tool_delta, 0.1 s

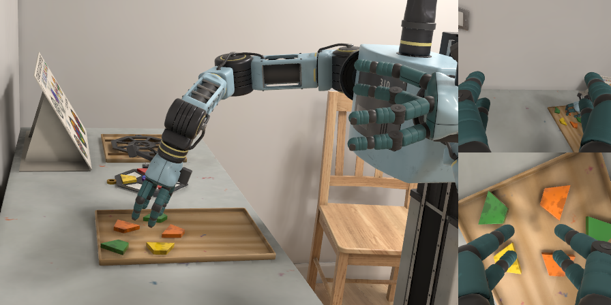R -132 518 1276, -30 95 4, 15 1 99, 46, tips 19 -31 131, 19 31 131, -19 31 131, -19 -31 131. L 180 158 804, -97 7 22, 18 -34 92, 112, tips 19 66 131, 19 -66 131, -19 -66 131, -19 66 131. Base. Camera 585, 2 28 96, 100 -7 0

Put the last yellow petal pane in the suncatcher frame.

R477454503507504480501i500500500m500500500r500500500 L500500500500500500500 B500500500
